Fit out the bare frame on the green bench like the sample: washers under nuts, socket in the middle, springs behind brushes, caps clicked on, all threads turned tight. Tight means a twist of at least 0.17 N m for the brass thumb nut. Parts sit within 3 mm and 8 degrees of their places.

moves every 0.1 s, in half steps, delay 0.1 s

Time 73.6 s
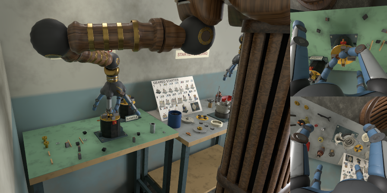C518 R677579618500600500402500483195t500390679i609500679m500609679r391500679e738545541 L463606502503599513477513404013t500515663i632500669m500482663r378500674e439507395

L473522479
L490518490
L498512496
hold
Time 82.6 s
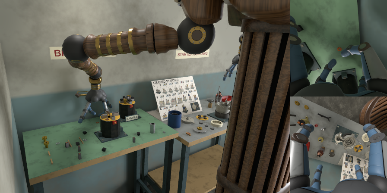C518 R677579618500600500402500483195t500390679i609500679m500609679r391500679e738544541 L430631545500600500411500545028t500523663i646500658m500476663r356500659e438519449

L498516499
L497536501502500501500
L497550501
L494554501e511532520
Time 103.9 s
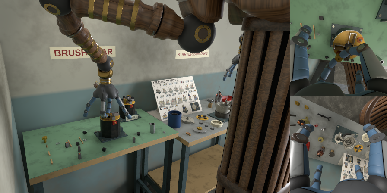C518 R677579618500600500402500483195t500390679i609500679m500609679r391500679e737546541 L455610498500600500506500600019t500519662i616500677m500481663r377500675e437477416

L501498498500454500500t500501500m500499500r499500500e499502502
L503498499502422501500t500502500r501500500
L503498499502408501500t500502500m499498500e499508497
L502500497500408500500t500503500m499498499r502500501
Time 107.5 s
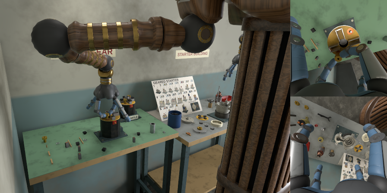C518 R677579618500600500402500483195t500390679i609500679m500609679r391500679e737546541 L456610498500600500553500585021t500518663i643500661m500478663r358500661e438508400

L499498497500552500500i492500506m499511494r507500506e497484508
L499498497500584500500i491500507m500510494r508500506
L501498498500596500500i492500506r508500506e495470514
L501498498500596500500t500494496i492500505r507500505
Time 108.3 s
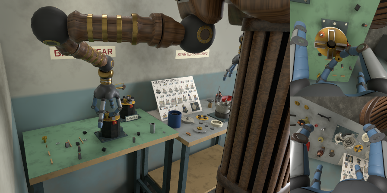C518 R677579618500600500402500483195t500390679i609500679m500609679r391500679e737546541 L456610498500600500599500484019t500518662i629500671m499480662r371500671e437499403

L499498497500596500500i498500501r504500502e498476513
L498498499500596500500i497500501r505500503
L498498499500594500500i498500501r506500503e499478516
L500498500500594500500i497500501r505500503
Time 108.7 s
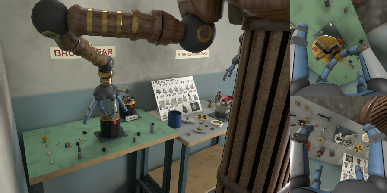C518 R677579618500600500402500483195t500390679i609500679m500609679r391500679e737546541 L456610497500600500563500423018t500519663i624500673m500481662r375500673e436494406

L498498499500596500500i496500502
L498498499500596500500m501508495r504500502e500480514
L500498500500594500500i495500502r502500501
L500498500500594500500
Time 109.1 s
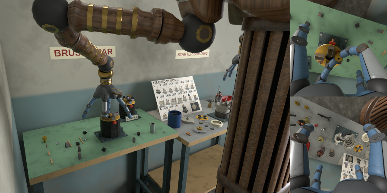C518 R677579618500600500402500483195t500390679i609500679m500609679r391500679e737546541 L455610497500600500496500400019t500519663i621500675m500481662r380500676e436490408

L500498500500596500500e500482514
L500498500500596500500i497500501r501500500
L500498500500596500500
L500496500500594500500e501484513
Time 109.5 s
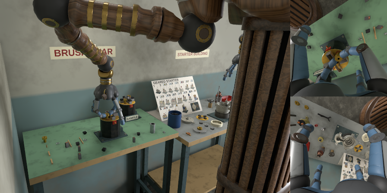C518 R677579618500600500402500483195t500390679i609500679m500609679r391500679e737546541 L455610497500600500431500428019t500519663i617500676m500481662r381500676e436486410

L500498500500594500500r502500501
L503498499500596500500e501486513
L503496499500596500500
L500498500500594500500e500486517
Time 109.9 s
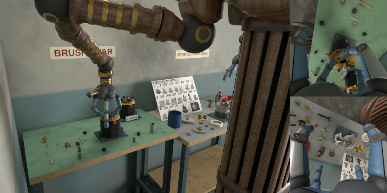C518 R677579618500600500402500483195t500390679i609500679m500609679r391500679e737546541 L455610497500600500400500492019t500519663i616500677m501480662r383500677e437483412

L501498498500594500500
L501498498500596500500
L501498498500596500500e501490513
L501496498500594500500
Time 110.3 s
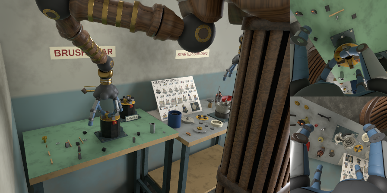C518 R677579618500600500402500483195t500390679i609500679m500609679r391500679e737546541 L455610498500600500420500560019t500518663i616500677m501480663r383500677e437480414

L501498498500594500500e502488511
L501498498500596500500
L501496498500596500500e502488508
L501498498500586500500
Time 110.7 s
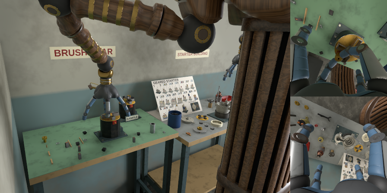C518 R677579618500600500402500483195t500390679i609500679m500609679r391500679e737546541 L455610498500600500480500598019t500518663i616500677m500480663r383500677e437477416

L501498498500550500500
L501498498500516500500
hold
hold
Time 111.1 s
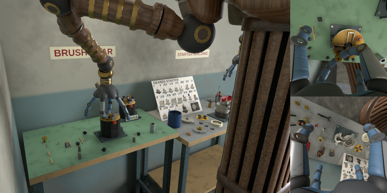C518 R677579618500600500402500483195t500390679i609500679m500609679r391500679e737546541 L455610498500600500512500599019t500518663i616500677m500480663r383500677e438476416

L501496498500494500500t500496497m500506496r501500500
L501498498500484500500t500499499m500502499r501500500
L501498498500454500500t500501500m500499500r499500500e499504502
L499498497500424500500t500502500r499500500
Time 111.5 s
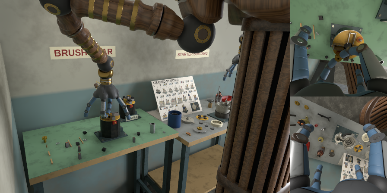C518 R677579618500600500402500483195t500390679i609500679m500609679r391500679e737546541 L455610498500600500502500600020t500519663i616500677m501479663r385500677e437477416

L499500497500410500500t500502500m499498500e498510496
L501500498502406501500t500502499m499498499
L501500498502406501500t500503500m499497500e498510496
L501500498500406500500
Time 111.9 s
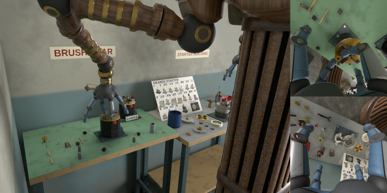C518 R677579618500600500402500483195t500390679i609500679m500609679r391500679e737546541 L455610498500600500439500579025t500521662i616500677m501477663r383500677e437478415

L499500497500406500500t500502500i513500494m500499500r488500493e498512496
L499500497500406500500i517500491r480500488
L499498497500408500500t500501500i520500488r479500487e498512492
L499498497500408500500i516500489r484500489
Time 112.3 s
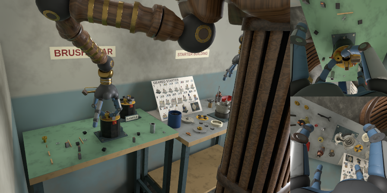C518 R677579618500600500402500483195t500390679i609500679m500609679r391500679e737546541 L455610498500600500402500519028t500524663i628500671m500476663r370500669e437481413

L501500498500406500500i514500490r489500491e498514496
L501500498500406500500i509500492r493500494
L501500498500408500500i505500495e498514496
L499500497500408500500i503500497
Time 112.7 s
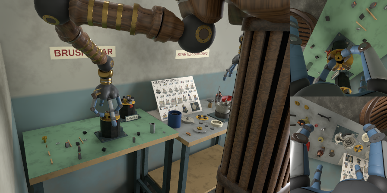C518 R677579618500600500402500483195t500390679i609500679m500609679r391500679e737546541 L455610498500600500413500450029t500524663i643500660m500476663r356500659e437484411

L499500497500406500500r499500499e498516492
L501500498500406500500r499500499
L501498498500408500500e498514492
L499498497500408500500
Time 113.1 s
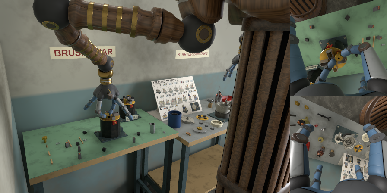C518 R677579618500600500402500483195t500390679i609500679m500609679r391500679e737546541 L456610498500600500467500406029t500524663i646500657m500476663r355500658e436488409

L499500497500406500500e499518494
L501500498500406500500
L501498498502408501500e500518493
L501500498500408500500
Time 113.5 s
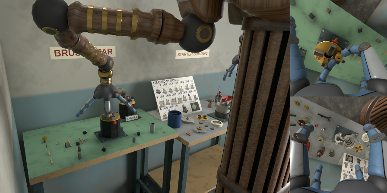C518 R677579618500600500402500483195t500390679i609500679m500609679r391500679e737546541 L455610498500600500537500407029t500524663i646500657m500476663r354500658e436491407

L499500497500408500500e500520490
L499500497500406500500
L502498497500406500500e500518493
L501500498500406500500
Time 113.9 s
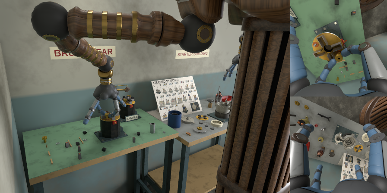C518 R677579618500600500402500483195t500390679i609500679m500609679r391500679e737546541 L456610498500600500589499454029t500524663i646500657m500476663r354500658e436496405

L499500497502404501500
L499500497500404500500e501526491
L499498497500404500500
L501498498500404500500t500496500m500504500e502524494
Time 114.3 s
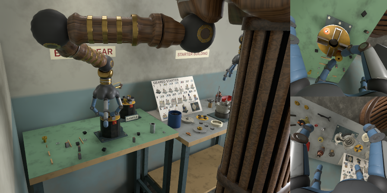C518 R677579618500600500402500483195t500390679i609500679m500609679r391500679e737546541 L455610498500600500597500525029t500524663i646500657m500476663r354500658e437501402

L501500498502402501500t500495500m500505500
L499500497499406502500t500495500e502526494
L501500498500436500500t500495500m500505500
L501498498t500499500m499502499
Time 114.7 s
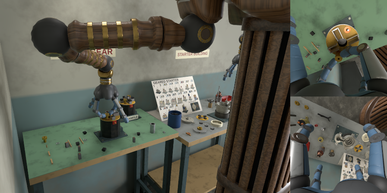C518 R677579618500600500402500483195t500390679i609500679m500609679r391500679e737546541 L455610498500600500558500581021t500520663i646500657m501479664r354500658e437507400

L501500498500496500500t500497498i497500503m499506496r503500503
L501500498500504500500t500496496i493500506m498508494r508500506
L501500498500534500500t500498497i492500506m498505496
L502498497500570500500t500498498i492500506r508500506e496476509
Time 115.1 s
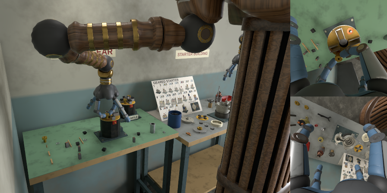C518 R677579618500600500402500483195t500390679i609500679m500609679r391500679e737546541 L455610498500600500557500582019t500519663i642500661m501480663r359500662e438508400

L502498497500590500500t500497498i492500506m500506496r508500506
L501498498500596500500i492500505m501507496r508500505e495468514
L501498498500596500500t500495497i492500505m501508495r508500505
L501498498500596500500i492500505m501509494r508500505e497472512
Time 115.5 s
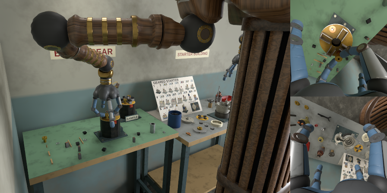C518 R677578618500600500402500483195t500390679i609500679m500609679r391500679e737546541 L455610498500600500596500528019t500519662i632500668m499480663r369500669e437502402

L499498497500596500500t500495496i492500505r508500505
L499498497500594500500i493500504r508500505e498476513
L499498497501594498500t500494496i492500504m502510494r509500504
L499498497501596498500i493500504r507500503e499478512
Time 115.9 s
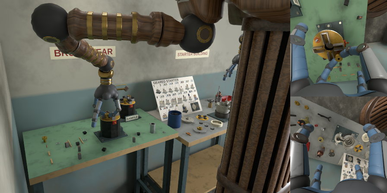C518 R677579618500600500402500483195t500390679i609500679m500609679r391500679e737546541 L456610498500600500590500457019t500519662i623500673m499481663r378500674e436497405

L499498497500596500500
L500498500500594500500i495500502r502500501e498478513
L500498500500594500500
L498498499500594500500e499480512
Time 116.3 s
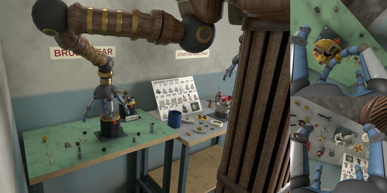C518 R677579618500600500402500483195t500390679i609500679m500609679r391500679e737546541 L456610498500600500539500408018t500519663i616500677m500481663r383500676e436492407

L498498499500596500500
L500498500500596500500e499480516
L500498500500594500500
L500498500500594500500
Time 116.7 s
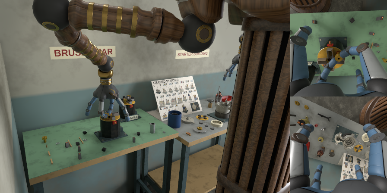C518 R677578618500600500402500483195t500390679i609500679m500609679r391500679e737546541 L455610498500600500468500405019t500519663i615500677m501481663r384500677e436488409

L501498498500596500500e501484513
L501498498500596500500
L500496500500594500500e501484513
L500498500500594500500
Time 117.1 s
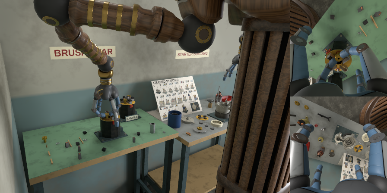C518 R677579618500600500402500483195t500390679i609500679m500609679r391500679e737546541 L455610497500600500413500450019t500519663i615500677m501481663r384500677e437485411

L501498498500596500500e500486514
L501498498500596500500
L500498500500594500500e500486510
L500498500501594498500
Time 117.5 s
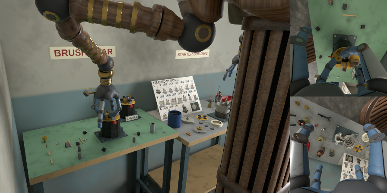C518 R677579618500600500402500483195t500390679i609500679m500609679r391500679e737546541 L455610497500600500402500520019t500519663i615500677m501481663r384500677e437482413

L501498498500596500500e501488513
L501496498500596500500m498509494
L500498500500596500500e501488513
L500498500500594500500
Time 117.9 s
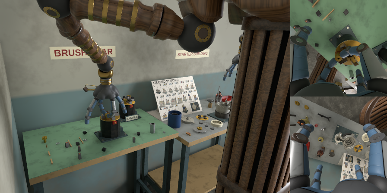C518 R677579618500600500402500483195t500390679i609500679m500609679r391500679e737546541 L455610497500600500440500580019t500519663i615500677m501481663r384500677e437479415

L501496498500594500500e502490511
L503498499501594498500
L503498499501570498500e502492508
L501496498500532500500
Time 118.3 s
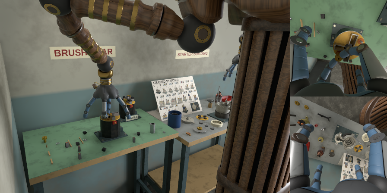C518 R677579618500600500402500483195t500390679i609500679m500609679r391500679e737546541 L455610498500600500505500600019t500518662i615500677m500480663r384500677e437477416

Lm501510493
hold
hold
L501498498500496500500t500497498m500505497
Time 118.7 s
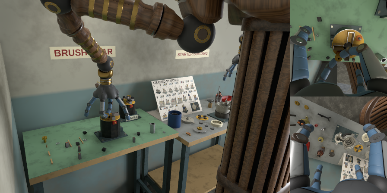C518 R677579618500600500402500483195t500390679i609500679m500609679r391500679e737546541 L455610498500600500513500599019t500518662i615500677m500480663r384500677e438476417

L501498498500492500500t500501500m499500500
L501498498500468500500m499499500
L501500498502432501500t500502500m499499500
L501500498502412501500t500502499m499498499e498512496
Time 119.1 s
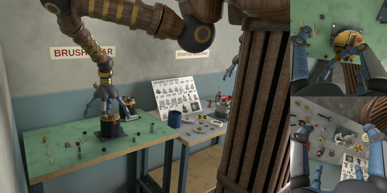C518 R677579618500600500402500483195t500390679i609500679m500609679r391500679e737546541 L455610498500600500495500600022t500520663i615500677m500478664r384500677e438476417

L499500497500406500500t500504500i504500498m499497499r496500498
L501500498500406500500m500497499e498512496
L501500498500406500500i507500497r493500497
L499498497500406500500i513500493r486500492e498510496
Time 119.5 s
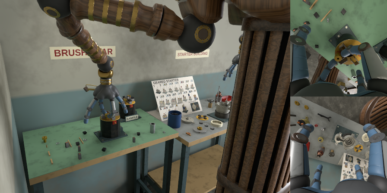C518 R677579618500600500402500483195t500390679i609500679m500609679r391500679e737546541 L455610498500600500431500572028t500524663i618500675m500476663r381500675e437479415

L501498496500406500500i520500488r483500490
L499500497500406500500r484500489e498512496
L499500497500406500500i512500492m500501500r487500491
L501500498500408500500i508500494r490500492e498514499
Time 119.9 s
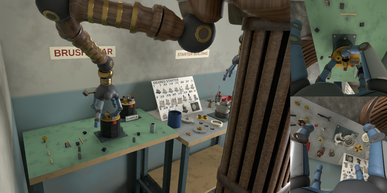C518 R677579618500600500402500483195t500390679i609500679m500609679r391500679e737546541 L455610498500600500400500509029t500524663i637500664m500475663r363500665e437481413

L501500498500408500500i507500495r493500494
L501498498500406500500i506500496
L499498497500406500500e499514494
L499500497500406500500r499500499
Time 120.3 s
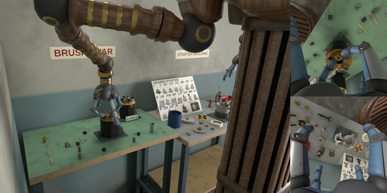C518 R677579618500600500402500483195t500390679i609500679m500609679r391500679e737546541 L456610498500600500419500442028t500524663i646500658m500476663r355500658e437485411

L501500498500406500500i501500499e498516492
L501500498500408500500
L499500497500408500500e499516494
L499500497500406500500
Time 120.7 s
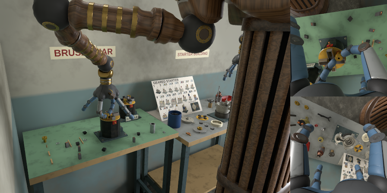C518 R677579618500600500402500483195t500390679i609500679m500609679r391500679e737546541 L455610498500600500477500403028t500524663i644500659m500476663r355500657e436488409

L501498498500406500500
L501498498500408500500e499518497
L499500497500408500500
L499500497500406500500e500522493
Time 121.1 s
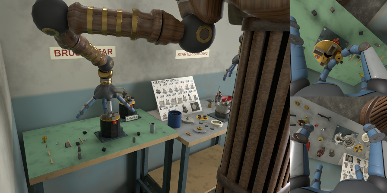C518 R677579618500600500402500483195t500390679i609500679m500609679r391500679e737546541 L455610498500600500546500411028t500524663i645500659m500476663r355500657e436492407

L499500497500406500500
L501498498502408501500e501520496
L502500497502408501500
L499500497500406500500e501524491
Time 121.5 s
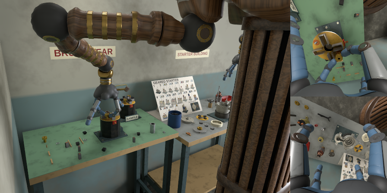C518 R677578618500600500402500483195t500390679i609500679m500609679r391500679e737546541 L455610498500600500593500463028t500524663i645500659m500476663r355500657e436496405

L499500497500406500500
L499498497500406500500e502522497
L501498498500406500500i501500499
L501500498500406500500t500495500m500505500e502526494
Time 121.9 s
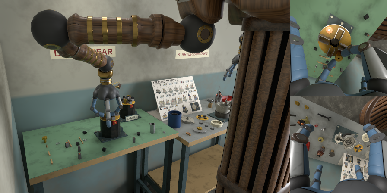C518 R677578618500600500402500483195t500390679i609500679m500609679r391500679e737546541 L455610498500600500594500534028t500524663i645500659m500476663r355500657e437501402

L501500498500406500500
L501500498500416500500t500495500i502500498m500505500
L501500498502452501500t500495500m500500499e502514501
Lt500499498i502500498m499504497r500500501
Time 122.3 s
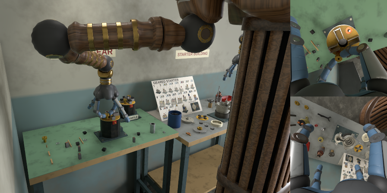C518 R677579618500600500402500483195t500390679i609500679m500609679r391500679e737546541 L455610498501600500555500584021t500519663i644500660m500479664r355500657e438508400

L501498498500500500500t500497497i499500501m499508495r503500503
L499498497500512500500t500495495i495500504m499512492r507500506
L499498497500548500500i492500507m499511493r508500506
L501498498500582500500i491500507r508500506e496476517
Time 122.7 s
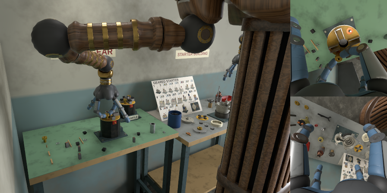C518 R677579618500600500402500483195t500390679i609500679m500609679r391500679e737546541 L455610498500600500560500580019t500519662i640500663m500480663r358500661e438508400

L501498498500594500500i492500506m501510494r508500506
L501498498500596500500i492500505r508500505e496472517
L501498498500596500500r508500505
L499496497500594500500i495500503r508500505e497470515
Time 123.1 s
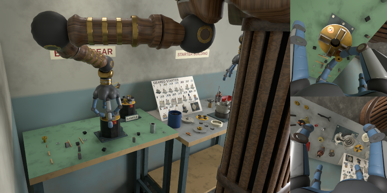C518 R677579618500600500402500483195t500390679i609500679m500609679r391500679e737546541 L455610498500600500598500522019t500519662i630500670m499480663r368500668e437502402

L499498497500594500500i494500504r508500505
L499498497500596500500i493500504r508500505e498476513
L499498497500596500500t500494496i495500502r509500504
L501498498500594500500i499500500r509500504e499478516
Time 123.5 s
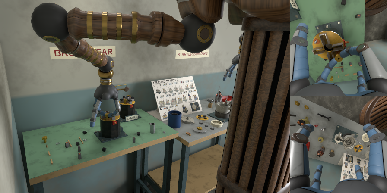C518 R677579618500600500402500483195t500390679i609500679m500609679r391500679e737546541 L455610498500600500587500451019t500519662i623500674m500481663r377500673e436497405

L499498497500594500500i498500501r506500503
L498498499501596498500i495500502e500480514
L498498499501596498500
L498498499500594500500
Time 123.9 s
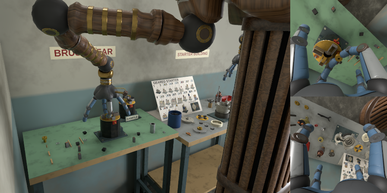C518 R677579618500600500402500483195t500390679i609500679m500609679r391500679e737546541 L455610498500600500533500406019t500519663i619500676m500481663r384500677e436492407

L500498500500594500500e499480519
L500498500500594500500
L500498500500596500500
L500498500500596500500e500484514
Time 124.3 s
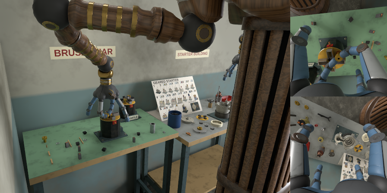C518 R677579618500600500402500483195t500390679i609500679m500609679r391500679e737546541 L456610497500600500463500407019t500519663i616500677m501481663r384500677e436488409

L500498500500594500500
L500496500500594500500e501482513
L500496500500596500500
L501498498500596500500e501486513
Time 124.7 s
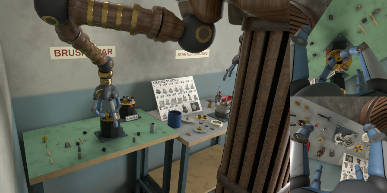C518 R677579618500600500402500483195t500390679i609500679m500609679r391500679e737546541 L455610497500600500411500455019t500519663i616500677m501481663r384500677e437484411

L500498500500594500500
L500498500500594500500e500486514
L500498500500596500500
L500496500500596500500e501488513
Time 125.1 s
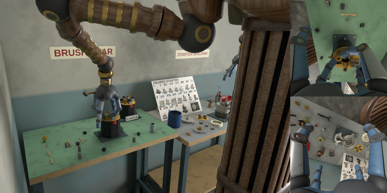C518 R677578618500600500402500483195t500390679i609500679m500609679r391500679e737546541 L455610497500600499403500526019t500519662i616500677m501481663r384500677e437481413

L501496498501596498500i499500500m498509494
L501498498501594498500e502488511
L501498498500594500500
L503496499500596500500e501488513
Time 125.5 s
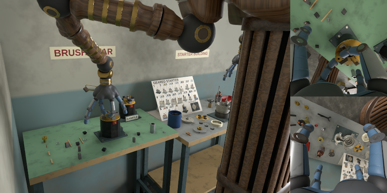C518 R677579618500600500402500483195t500390679i609500679m500609679r391500679e737546541 L455610497500600500445500583019t500519662i615500677m500481663r384500677e437479415

L503498499500596500500
L501498498500588500500e500492510
L501496498500554500500
L501498498500518500500
